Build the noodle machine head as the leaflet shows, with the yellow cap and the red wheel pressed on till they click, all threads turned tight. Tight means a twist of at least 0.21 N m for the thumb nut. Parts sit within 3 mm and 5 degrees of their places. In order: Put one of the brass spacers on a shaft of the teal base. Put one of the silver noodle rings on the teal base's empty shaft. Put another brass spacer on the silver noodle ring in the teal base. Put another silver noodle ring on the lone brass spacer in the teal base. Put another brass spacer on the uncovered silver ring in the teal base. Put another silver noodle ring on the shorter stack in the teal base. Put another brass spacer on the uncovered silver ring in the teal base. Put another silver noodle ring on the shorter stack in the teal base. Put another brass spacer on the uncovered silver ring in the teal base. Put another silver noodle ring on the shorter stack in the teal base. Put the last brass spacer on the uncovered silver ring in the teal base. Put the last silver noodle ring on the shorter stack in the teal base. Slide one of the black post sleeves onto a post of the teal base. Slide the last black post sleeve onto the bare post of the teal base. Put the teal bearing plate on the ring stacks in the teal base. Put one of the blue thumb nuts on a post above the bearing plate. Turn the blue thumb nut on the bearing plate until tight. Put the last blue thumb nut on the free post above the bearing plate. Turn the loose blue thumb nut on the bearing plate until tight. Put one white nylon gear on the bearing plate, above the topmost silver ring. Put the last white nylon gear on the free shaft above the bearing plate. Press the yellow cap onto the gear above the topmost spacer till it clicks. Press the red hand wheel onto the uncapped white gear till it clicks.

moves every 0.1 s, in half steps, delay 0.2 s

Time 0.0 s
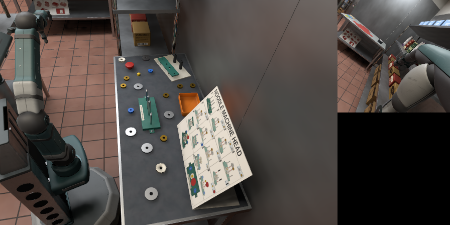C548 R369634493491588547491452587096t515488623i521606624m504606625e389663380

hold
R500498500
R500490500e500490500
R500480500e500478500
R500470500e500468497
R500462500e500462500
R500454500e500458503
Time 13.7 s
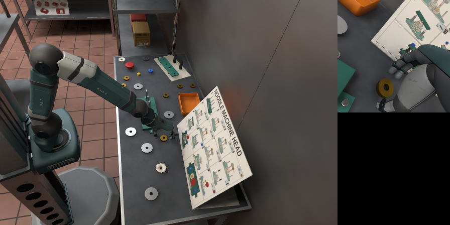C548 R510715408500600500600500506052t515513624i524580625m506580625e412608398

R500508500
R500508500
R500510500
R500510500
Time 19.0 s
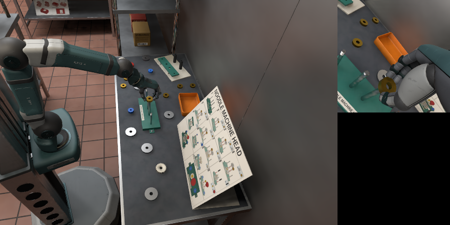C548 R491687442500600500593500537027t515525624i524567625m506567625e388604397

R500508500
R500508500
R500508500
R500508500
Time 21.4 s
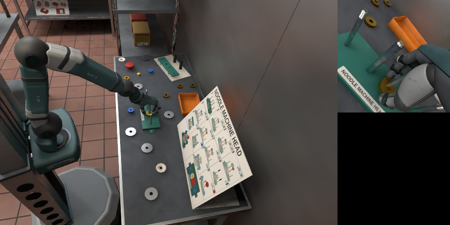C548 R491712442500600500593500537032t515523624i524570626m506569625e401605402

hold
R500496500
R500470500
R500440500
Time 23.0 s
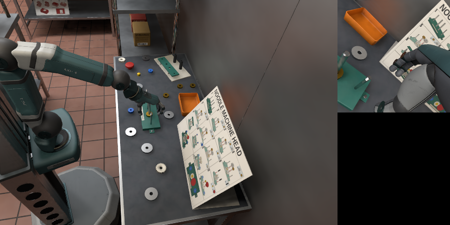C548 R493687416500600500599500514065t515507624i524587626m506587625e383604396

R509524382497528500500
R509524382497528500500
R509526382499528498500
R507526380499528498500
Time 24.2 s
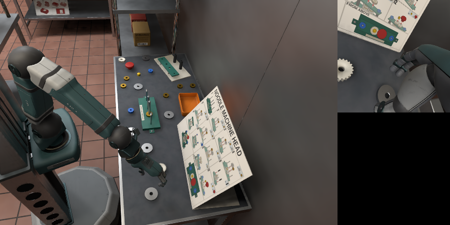C548 R499703346500600501589501455065t515507624i524587626m506587625e402606390

R498532483
hold
hold
R499500498
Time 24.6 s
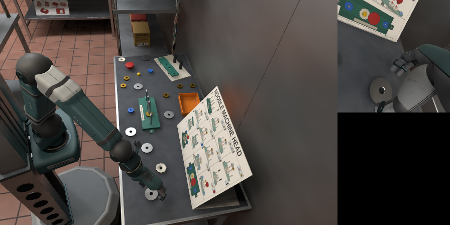C548 R499711339500600500588500452065t515507624i524587626m506587625e409608385

R499502498
R497512500500502500500
R497524500
R499530498
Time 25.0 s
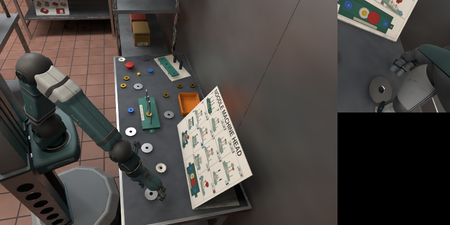C548 R499711339500600500588500452065t515507624i524587626m506587625e409608385

R500526500500500500500
R500514500
hold
hold
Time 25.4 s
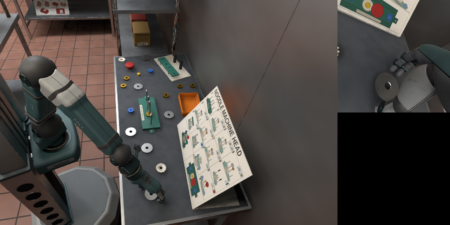C548 R499717339500600500587500451065t515507624i524587626m506587625e411609383

Rt500507500i500495500m500494500
Rt500513500i500488500m500488500
Rt500513500m500488500
Rt500501500i500500499m500499500
Rt501505499i499499499m500499499
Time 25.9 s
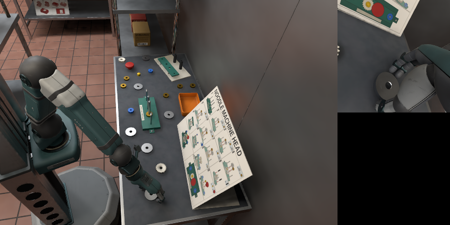C548 R499717339500600500587500451053t515513624i524581626m506581626e412609383

Rt501511498i499495499m500496498
Rt501515498i499493500m500493498
R500500500
Rt501515498i500491500m500492499
Ri500491499
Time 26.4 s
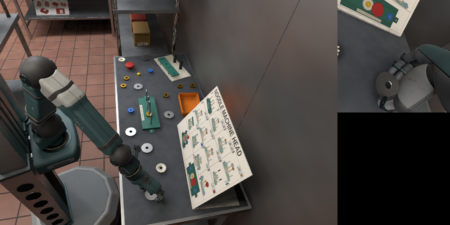C548 R499717339500600500587500451044t515518624i524578625m506577625e412609383

hold
R500498500
R498476501
R498450504
R497434518500496500500t501513497i499492499m500493498
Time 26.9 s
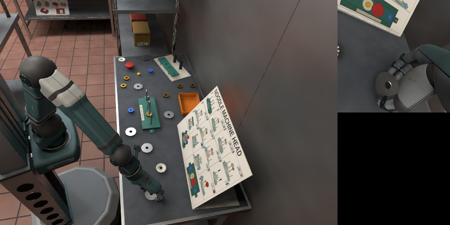C548 R499717339500600500587500451044t515518624i524577625m507576625e412609383

R497434537500492500500t499491502i500502501m500502501
R496450559500488500500
R496476548
hold
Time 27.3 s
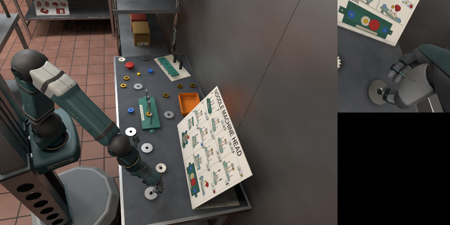C548 R498704343500600500589500454022t516532622i523569625m506569624e404606388

hold
hold
R503504485500502500500t500498500i500502500m500502500
R505512466500506500500t500486500i500513500m500514500
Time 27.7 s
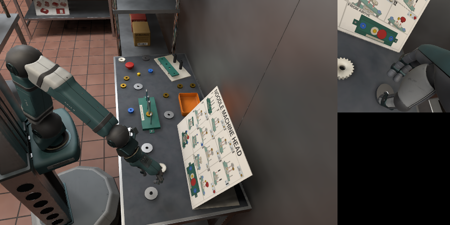C548 R498701349500600500590500457036t515522624i524572625m506572625e400605390

R504526459500508500500t500486500i500514500m500514500
R503534463500506500500
R502538475500504500500
R501536486
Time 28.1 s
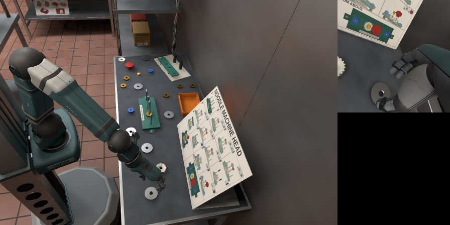C548 R498704343500600500589500454057t515511625i524583626m506583625e404606388

R500522494
R499506498500500500500
hold
hold
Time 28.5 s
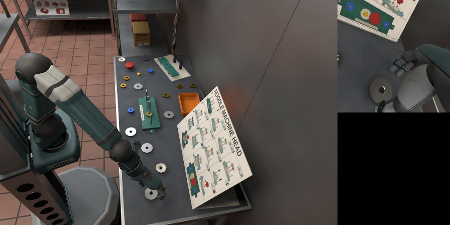C548 R499711340500600500588500452064t515507625i524587625m506586625e408608385

R499512498
R499524498
R499530498
R497526500
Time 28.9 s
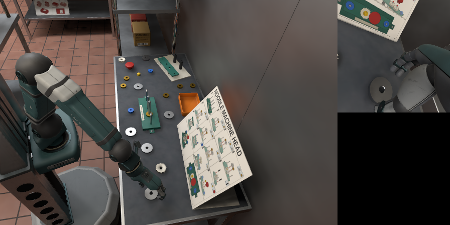C548 R499712340500600500588500452064t515507624i524587625m506586625e409608385

R498516501
hold
R500500500
Rt500506500i500494500m500494500
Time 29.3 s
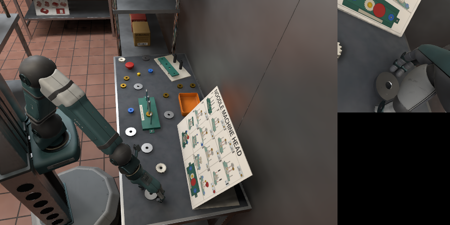C548 R498717339500600500588500452064t515507624i524587625m506586625e411609383

Rt500512500i500488500m500488500
Rt500512500i500488500m500488500
Rt500501500i500499500m500499500
Rt501505499i500500499m500500499
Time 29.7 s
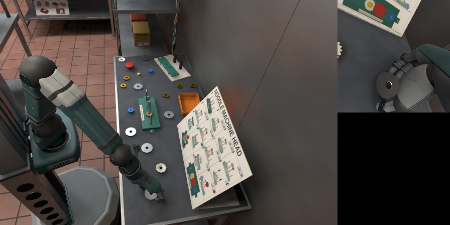C548 R498717339500600500588500452048t515515625i524578626m506578625e411609383

Rt501511498i499497499m500497499
Rt501515498i499494499m500494499
Rt501512498i499493499
Rt501514498i500490499m500491499
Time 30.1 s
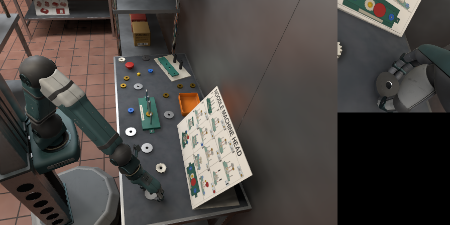C548 R498717339500600500588500452045t515518624i524578625m506578625e411609383

Rm500491498
hold
R500496500t500515497
R500474500
R500448503
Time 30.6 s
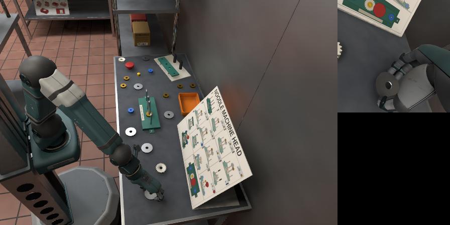C548 R498717339500600500588500452044t515517624i524577625m507576625e411609383

R499434517500498500500
R497434537500494500500
R495448562500488500500
R494462585500482500500
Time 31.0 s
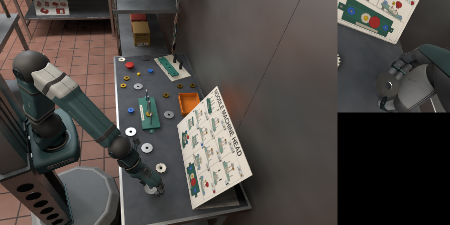C548 R498706342500600500588500453044t514517624i524576625m507576625e406607386

R494470597500480500500t502516497
R493472602501478502500
R492474604501476502500
R495474607500476500500
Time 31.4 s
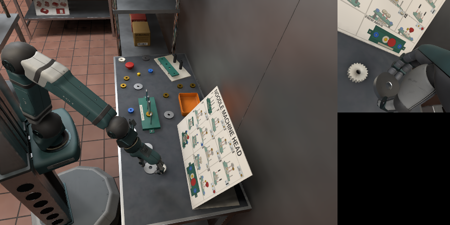C548 R496698360500600500594500466044t515517624i524577625m507576625e396605393

R495474607502476499500
R493474609501474502500
R493474609501474502500
R493474609503474500500
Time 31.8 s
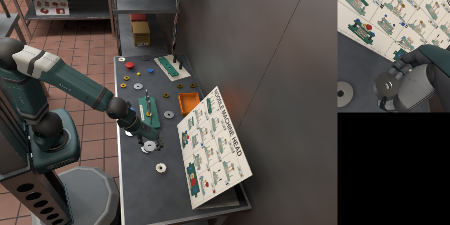C548 R494692382500600499599499484044t515517624i524577625m507576625e387604397

R495474610503472500500
R493476612501472502500
R493480612503472500500
R493482612502472499500
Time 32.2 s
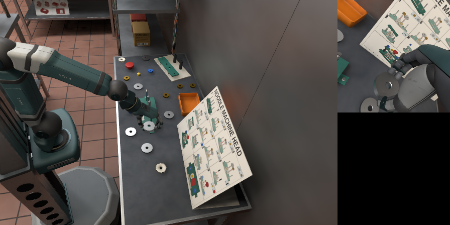C548 R493687404500600499600500504044t515517624i524577625m507576625e381604397

R492486613502472499500
R490490614501472502500
R490496614501474502500
R490498611503474500500
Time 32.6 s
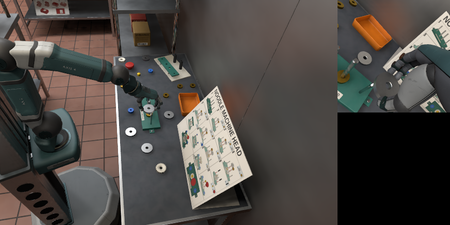C548 R491683426500600499597500525044t515517624i524577625m507576625e381604396

R491502600502478499500
R492506583503482500500
R494518558503488500500
R496526532
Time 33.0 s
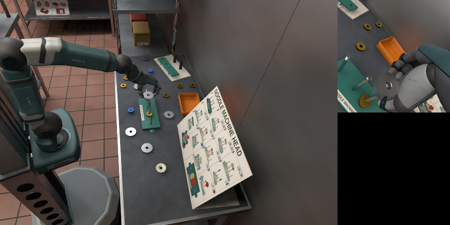C548 R489683447500600499591500542044t515517624i524577625m507576625e387604397

R496520514
hold
hold
hold
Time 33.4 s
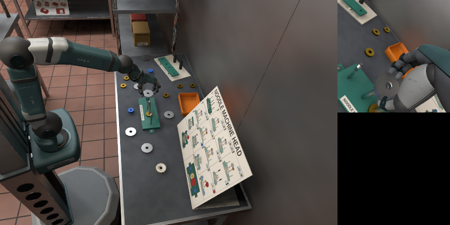C548 R489688453500600500589500545044t515517624i524577625m507576625e391604399

hold
hold
Rt503516497i498492499
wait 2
R500502500
